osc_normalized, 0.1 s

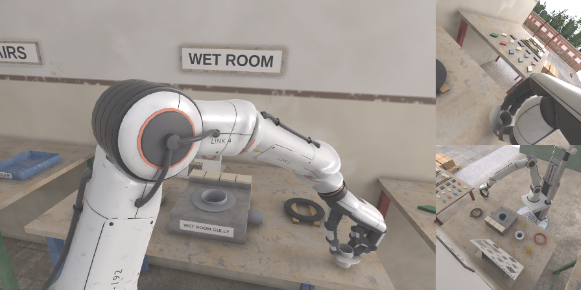R 651 -225 67, 0 -1 -100, 63 -78 1, 32, tips 21 40 176, 34 92 178, 9 94 177, -14 58 86, -30 57 77. Base. Camera 4 -256 548, 76 55 -35, 60 -80 3

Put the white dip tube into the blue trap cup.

[-0.017, 0.121, 0.052, 0.000, 0.000, 0.000, 0.75, 0.000, 0.000, 0.000, 0.000, 0.000, 0.000, 0.000, 0.000, 0.000, 0.000, 0.000, 0.000, 0.000, 0.000, 0.000, 0.000, 0.000, 0.000]
